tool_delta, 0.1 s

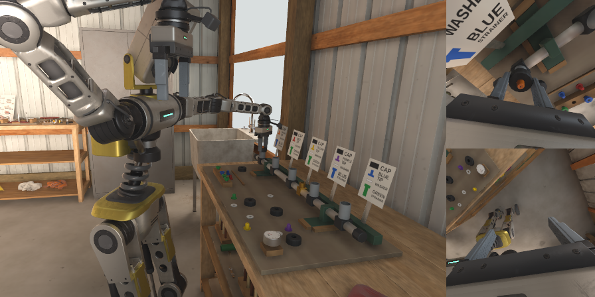R -100 32 620, 0 100 0, -20 0 -98, 110. L 222 365 1546, 0 100 0, -61 0 -80, 45. Base. Camera 499, 1 23 97, 100 -2 0

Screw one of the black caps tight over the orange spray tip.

R500500500 L499500499500500555491 B500500500
